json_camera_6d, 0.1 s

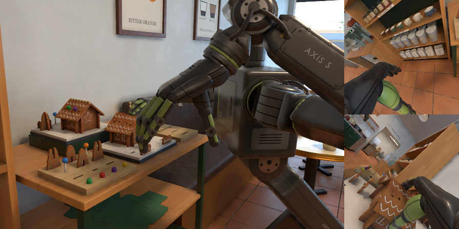R -152 21 1323, -53 80 -28, -36 -51 -78, 93, tips 14 -8 124, 24 102 126, 6 100 126, -10 43 56, -22 42 51. L 12 44 489, -2 97 22, 99 -1 14, 96, tips 15 12 123, 21 -106 124, 4 -106 125, -13 -107 122, -28 -104 102. Base. Camera 1236, 2 -97 -22
{"right": {"position": [-0.152, 0.021, 1.323], "rotation": [0.768, 0.309, -0.561, -0.362, -0.513, -0.778], "gripper": 0.093, "thumb": [0.014, -0.008, 0.124], "index": [0.024, 0.102, 0.126], "middle": [0.006, 0.100, 0.126], "ring": [-0.010, 0.043, 0.056], "little": [-0.022, 0.042, 0.051]}, "left": {"position": [0.012, 0.044, 0.489], "rotation": [-0.133, -0.223, 0.966, 0.991, -0.006, 0.135], "gripper": 0.096, "thumb": [0.015, 0.012, 0.123], "index": [0.021, -0.106, 0.124], "middle": [0.004, -0.106, 0.125], "ring": [-0.013, -0.107, 0.122], "little": [-0.028, -0.104, 0.102]}, "base": [0.000, 0.000, 0.000]}

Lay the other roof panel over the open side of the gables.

{"right": {"position": [-0.152, 0.021, 1.323], "rotation": [0.769, 0.310, -0.560, -0.362, -0.511, -0.780], "gripper": 0.079, "thumb": [0.014, -0.007, 0.124], "index": [0.024, 0.101, 0.126], "middle": [0.006, 0.099, 0.126], "ring": [-0.010, 0.042, 0.056], "little": [-0.021, 0.042, 0.051]}, "left": {"position": [0.012, 0.044, 0.489], "rotation": [-0.133, -0.223, 0.966, 0.991, -0.008, 0.135], "gripper": 0.096, "thumb": [0.015, 0.012, 0.123], "index": [0.021, -0.106, 0.124], "middle": [0.004, -0.106, 0.125], "ring": [-0.013, -0.107, 0.122], "little": [-0.028, -0.104, 0.102]}, "base": [0.000, 0.000, 0.000]}
